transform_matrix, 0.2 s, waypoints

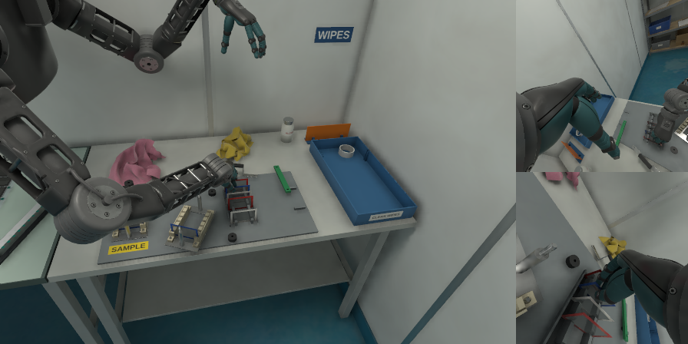R 522 -30 858, 42 7 -91, -3 100 6, 5, tips 15 37 125, 24 57 126, 6 57 125, -10 40 66. L 567 96 1271, 1 -15 -99, -74 66 -10, 96, tips 15 12 123, 21 -106 124, 4 -106 125, -13 -107 122. Base. Camera 406 -808 1568, 20 75 -63, 98 -21 5
right matrix: -0.907 -0.029 0.420 0.522 -0.001 0.998 0.067 -0.030 -0.421 0.061 -0.905 0.858; gripper: 0.005; thumb: 0.015 0.037 0.125; index: 0.024 0.057 0.126; middle: 0.006 0.057 0.125; ring: -0.010 0.040 0.066
left matrix: -0.671 -0.742 0.006 0.567 -0.734 0.663 -0.147 0.096 0.105 -0.103 -0.989 1.271; gripper: 0.096; thumb: 0.015 0.012 0.123; index: 0.021 -0.106 0.124; middle: 0.004 -0.106 0.125; ring: -0.013 -0.107 0.122
base: 0.000 0.000 0.000

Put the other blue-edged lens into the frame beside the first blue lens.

right gripper: 0.000; thumb: 0.015 0.042 0.125; index: 0.024 0.052 0.126; middle: 0.006 0.052 0.125
